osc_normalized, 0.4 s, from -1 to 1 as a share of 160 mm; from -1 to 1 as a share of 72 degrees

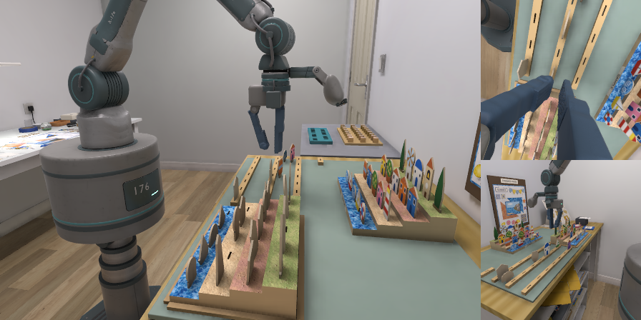R 568 45 151, 0 -1 -100, 96 27 0, 14. Base. Camera 822 -616 335, -45 85 -29, 89 46 -3

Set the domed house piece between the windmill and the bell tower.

[-0.203, 0.463, -0.130, 0.000, 0.000, 0.000, 0.69, 0.000, 0.000, 0.000]
